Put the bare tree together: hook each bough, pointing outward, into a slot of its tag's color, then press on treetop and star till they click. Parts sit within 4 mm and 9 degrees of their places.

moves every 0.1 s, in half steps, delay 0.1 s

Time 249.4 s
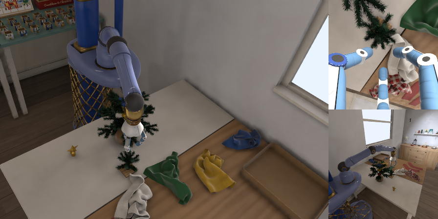C543 R493749452499600500567500425041t500471647i524514647m476514647e468676529

hold
R496518505t500504500i497499500m503499500
R491538511t500506500i495498500m505497500
R489552514t500506500i495497500
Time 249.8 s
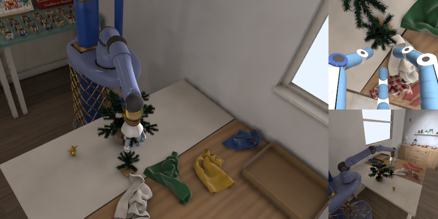C543 R492752453499600500567500425038t500473647i523513647m477513647e468675529

R490556512t500504499i496497499m504497499
R494552508t500512495i486492493m515492493
R496542505t500501500i499499500m501500500
R499524502
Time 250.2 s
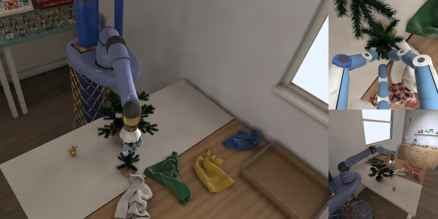C543 R491763455499600500567500425016t500483644i513508644m487508644e467675529

hold
Ri503502501
hold
Rt500503500i498499500m502499500
Rt500505500i496498500m504497500
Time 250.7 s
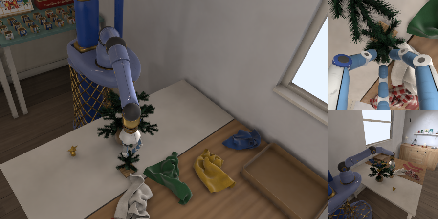C543 R491765455499600499567500425027t500479647i518511646m482511647e467676528

Rt500505500
Rt500505500i496498500m504497500
Rt500505500i496498500m505498500
Rt500505500i496498500m505498500
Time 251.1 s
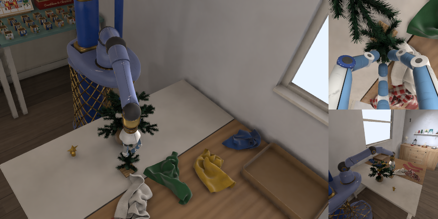C543 R491765455499600500567500425017t500484647i515509646m485508647e467676528

Rt500505500i496497500m505498500
Rt500505500i496497500m505497500
Rt500505500i496497500m505497500
Rt500501499i498499499m502498499
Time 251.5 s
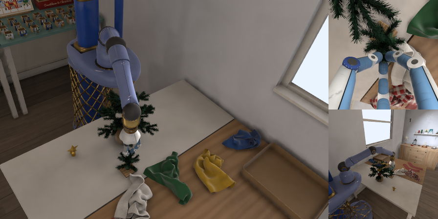C543 R491765455499600499567500425006t500491647i510506647m491506647e467676528

Rt500506496i491495495m509495494
Rt500512493i485491490m515491489
Rt500515491i481489487m519489486
Ri481490487m518490487
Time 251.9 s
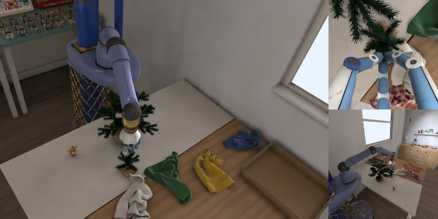C543 R491765455499600500567500425003t500492646i509505646m492504646e467676528

hold
Rm517491488
hold
hold
R500482500
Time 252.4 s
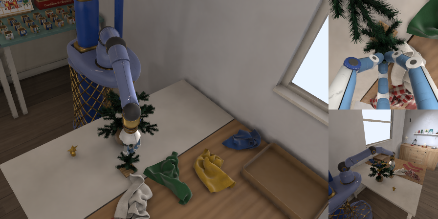C543 R491765455499600500567500425002t500492646i509505646m492504646e467676528

R500464500
R500458497497500500500
R504464493493500499500
R513478477484502497500
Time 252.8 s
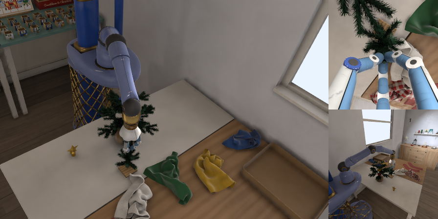C543 R491758454499600497567498425002t500492646i509505646m492504646e466673530

R525484461473502495500
R537466458471502494500
R547436469475502492500
R551406488482502493500
